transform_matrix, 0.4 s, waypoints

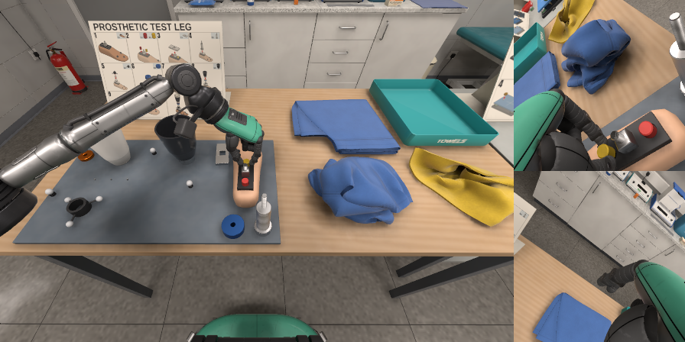R 602 -108 1296, 0 0 -100, 100 0 0, 96, tips 15 -9 124, 23 103 125, 6 103 126, -10 40 66, -22 39 60. L 486 25 895, 1 0 -100, -1 100 0, 4, tips 15 -32 125, 16 -59 126, 7 -44 64, -10 -42 57, -22 -41 52. Base. Head 0 42. Camera 147 0 1267, 63 0 -77, 0 -100 0
right matrix: 0.000 1.000 -0.002 0.602 1.000 0.000 0.000 -0.108 0.000 -0.002 -1.000 1.296; gripper: 0.096; thumb: 0.015 -0.009 0.124; index: 0.023 0.103 0.125; middle: 0.006 0.103 0.126; ring: -0.010 0.040 0.066; little: -0.022 0.039 0.060
left matrix: -1.000 -0.005 0.007 0.486 -0.005 1.000 -0.001 0.025 -0.007 -0.001 -1.000 0.895; gripper: 0.004; thumb: 0.015 -0.032 0.125; index: 0.016 -0.059 0.126; middle: 0.007 -0.044 0.064; ring: -0.010 -0.042 0.057; little: -0.022 -0.041 0.052
base: 0.000 0.000 0.000
head: 0.000 0.732

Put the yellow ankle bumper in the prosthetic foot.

right index: 0.024 0.102 0.125; little: -0.021 0.039 0.060
left matrix: -1.000 -0.005 0.006 0.486 -0.005 1.000 -0.001 0.025 -0.006 -0.001 -1.000 0.891; gripper: 0.000; thumb: 0.016 -0.040 0.123; index: 0.017 -0.050 0.123; ring: -0.010 -0.042 0.058
